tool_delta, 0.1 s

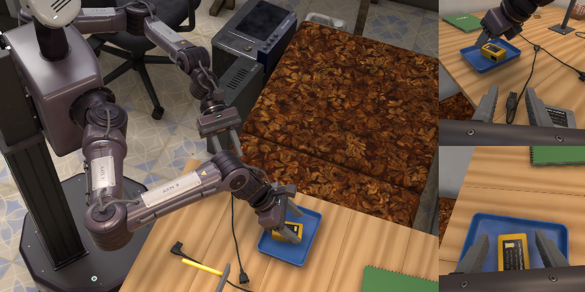R 190 1331 779, 64 76 -11, -17 0 -98, 65. L 29 1289 968, 35 40 -85, -92 0 -38, 38. Camera 1386, 0 79 61, 100 0 0

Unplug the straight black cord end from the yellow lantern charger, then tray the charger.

R514499466500500500500 L500500500
